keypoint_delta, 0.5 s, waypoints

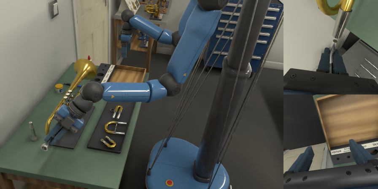R -48 684 1417, 0 100 0, -20 0 -98, 94. L -275 658 632, -63 66 -41, 75 65 -11, 12. Base. Camera 826, 4 57 82, 100 -7 0

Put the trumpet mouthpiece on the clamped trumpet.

R500500500 L501500508491494502508508500 B500500500
